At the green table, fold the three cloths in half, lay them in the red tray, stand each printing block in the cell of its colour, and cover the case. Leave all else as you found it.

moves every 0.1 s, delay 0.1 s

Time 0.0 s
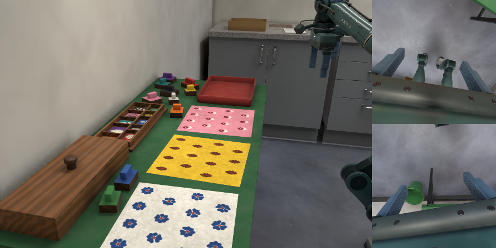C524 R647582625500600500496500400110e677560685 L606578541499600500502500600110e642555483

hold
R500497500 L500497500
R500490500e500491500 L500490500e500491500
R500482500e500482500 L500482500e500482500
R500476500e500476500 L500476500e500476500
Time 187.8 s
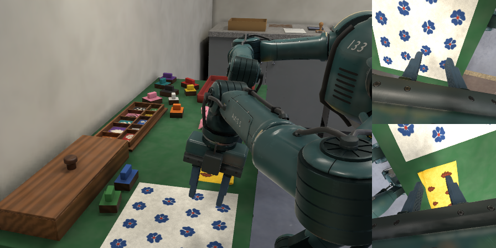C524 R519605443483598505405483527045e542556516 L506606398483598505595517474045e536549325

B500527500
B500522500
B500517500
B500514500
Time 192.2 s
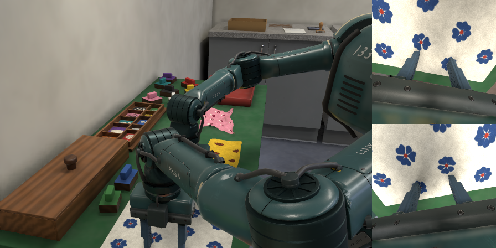C524 R496624430500600500402500521052e538564491 L487624384499600501598501481052e524556320

hold
hold
R500502500500500500496 L501503500499500499495
hold
hold
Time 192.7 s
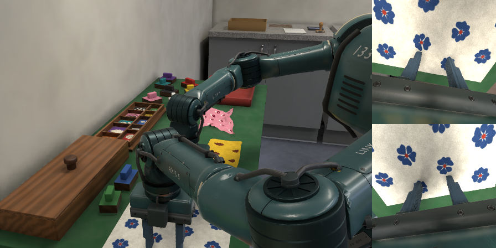C524 R496624430500600500402500521048e538564491 L487624384499600500598501481048e524556320

hold
R500502500500500500496 L501503499500500499496
hold
hold
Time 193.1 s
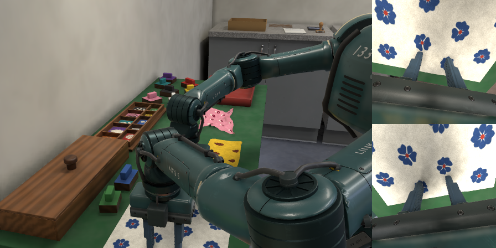C524 R496624430500600500402500521044e538564491 L487624384499600500598501481044e524556320

hold
R499502500500500500495 L502503499500500499496
hold
hold
hold
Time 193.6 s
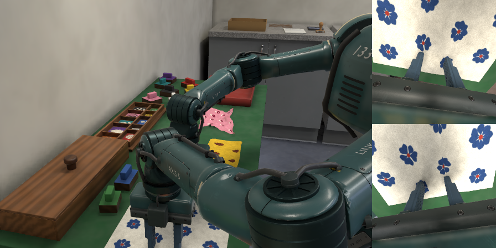C524 R496624430500600500402500521039e538564491 L487624384499600500598501481040e524556320

R500502500500500500496 L501503500500500499495
hold
hold
hold
R500502500499500500496 L501503499500500499496
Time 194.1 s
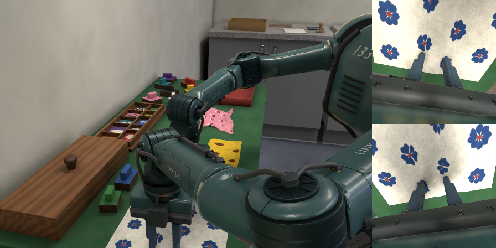C524 R496624430500600500402500520036e538564491 L487624384499600500598501481035e524556320

hold
hold
hold
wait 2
R499502501500500500496 L501503499499500499496
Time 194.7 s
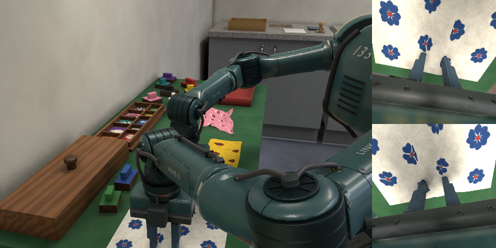C524 R496624430500600500402500520032e538564492 L487624384500600501598501481032e524556320

hold
hold
R500502500
hold
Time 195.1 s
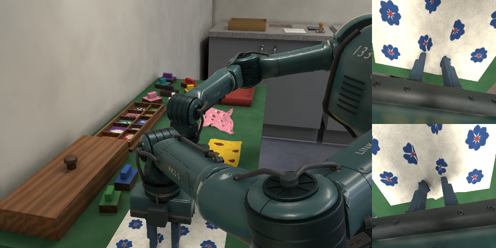C524 R496624430500600499402500520028e538564492 L487624384500600500598500481032e524556320

hold
hold
hold
R500502501500500500495 L502503500500500499495
hold
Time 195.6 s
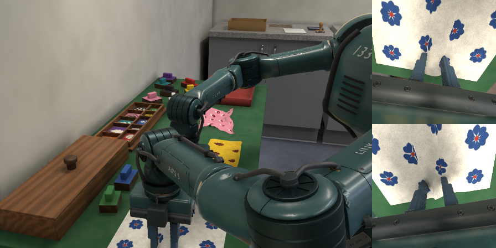C524 R496624430500600500402500520028e538564492 L487624384500600500598500481028e524556320

hold
hold
R499502500501501500496 L501503499500500499496
hold
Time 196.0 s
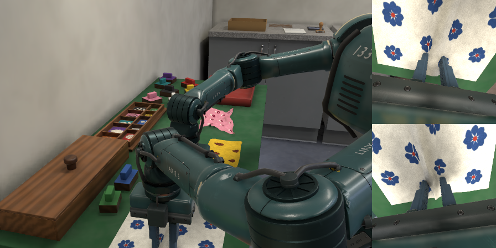C524 R496624430500600499402500520020e538564492 L487624384499600500598501481020e524556320

R500502500500500500500
hold
R500502500500500500496 L501503500500500499496
hold
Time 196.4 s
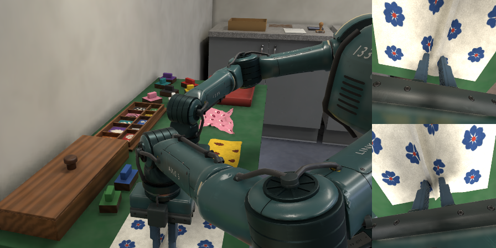C524 R496624430500600500402500521016e538564492 L487624384500600500598501481017e524556320

hold
hold
R499502501500500500495 L501503499500500500495
hold
hold
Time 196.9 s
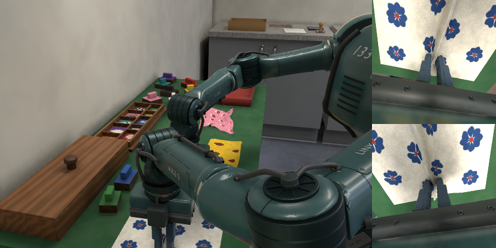C524 R496624430500600500402500521012e538564491 L487624384500600501598501481012e524556320

L501503499499500499500
R500502500500500500497 L501503499499500499497
hold
hold
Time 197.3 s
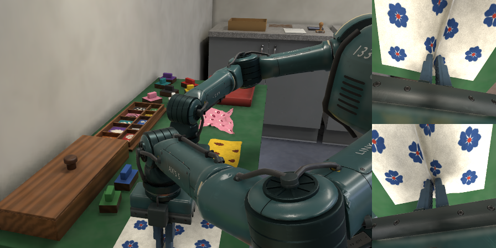C524 R496624430500600500402500521007e538564492 L487624384499600500598501481007e524556320

hold
R500502501500500500497 L501503500500500499497
Le499498501
R499502501500500500505 L501503500500500499505
hold
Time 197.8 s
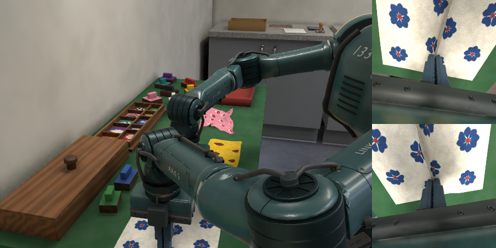C524 R496624430500600500402500520002e538564492 L487624384500600500598500481002e524556320

hold
R500502500500500500495 L501503499500500500495
hold
hold
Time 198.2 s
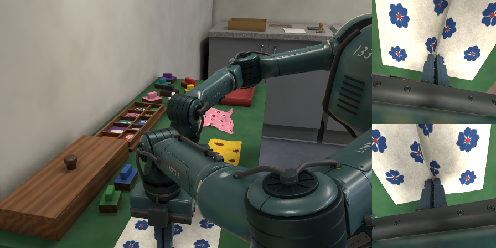C524 R496624430500600500402500520002e538564492 L487624384499600500598501481002e524555320

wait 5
R500498501 L500499500
R500494501 L500495500
R500490500 L500490500
R500489500 L500488500
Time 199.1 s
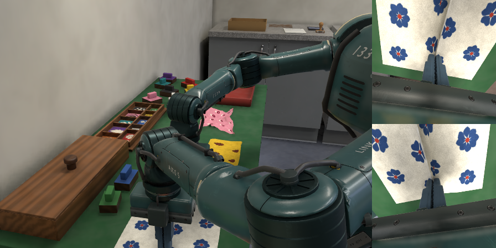C524 R496623430500600500402500520002e538563492 L487623384500600500598500481002e524555320

R500488500 L500487500
R500486501 L500486500
R500484501 L500484499
R499483500 L500483500
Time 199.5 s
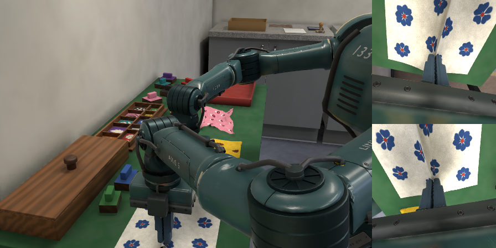C524 R496618430500600500402500520002e537561492 L487618384500600500598500481002e524553319

R499482500 L499481500
R499480500 L499480500
R497478501 L497478500
R494477502 L494477501
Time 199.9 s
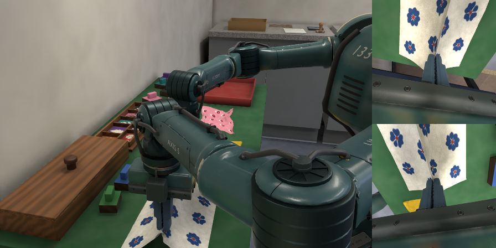C524 R496611430500600500402500520002e537557493 L487611384500600500598500481002e524551319

R490477502 L490478502e495488505
R488480502 L488480503
R486484503 L486484503
R485488503 L485488503
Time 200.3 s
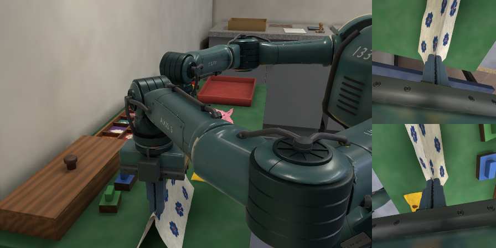C524 R492600431500600499402500520002e536552491 L483600385500600500598500481002e523546321

R489494503501500502500 L488494502500500502500
R494500501501500504500 L493499502501500504500
R502507500502500506500 L502507500501500507500
R509512498502500508500 L509512498501500508500
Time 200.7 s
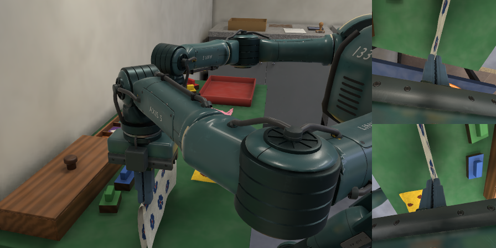C524 R487597431497600500402497520002e535550490 L479597386497600501598503481002e521545323

R513514497501500508500 L513514497502500508500
R514513497501500507500 L514513497502500507500
R514513498501500506500 L514513497502500506500
R514512497501500506500 L514512497501500505500
